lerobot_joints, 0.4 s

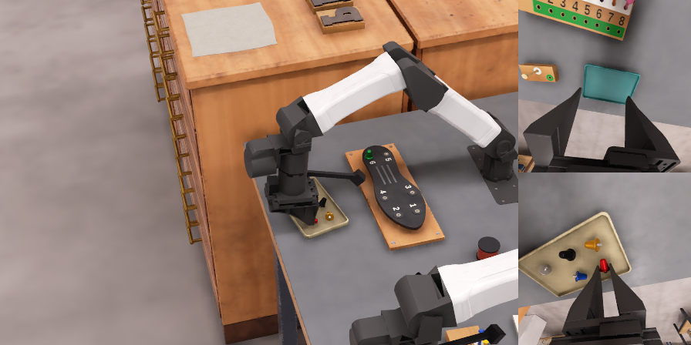R joints 9 45 65 66 90 8, 489 -229 801, 9 1 -100, -1 100 0, 17. L joints 0 24 78 77 88 2, 396 294 889, 1 -4 -100, -4 100 -4, 75. Camera 725 1032 2048, -8 -75 -66, -99 16 -6
{"right_j1.pos": 8.8, "right_j2.pos": 44.7, "right_j3.pos": 64.6, "right_j4.pos": 65.7, "right_j5.pos": 90.5, "right_j6.pos": 8.1, "right_grip.pos": 23, "left_j1.pos": -0.5, "left_j2.pos": 23.9, "left_j3.pos": 78.4, "left_j4.pos": 77.5, "left_j5.pos": 87.7, "left_j6.pos": 1.9, "left_grip.pos": 100}

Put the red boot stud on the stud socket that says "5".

{"right_j1.pos": 8.8, "right_j2.pos": 43.3, "right_j3.pos": 62.6, "right_j4.pos": 68.7, "right_j5.pos": 90.6, "right_j6.pos": 8.1, "right_grip.pos": 21, "left_j1.pos": -0.5, "left_j2.pos": 23.9, "left_j3.pos": 78.4, "left_j4.pos": 77.5, "left_j5.pos": 87.7, "left_j6.pos": 1.9, "left_grip.pos": 100}
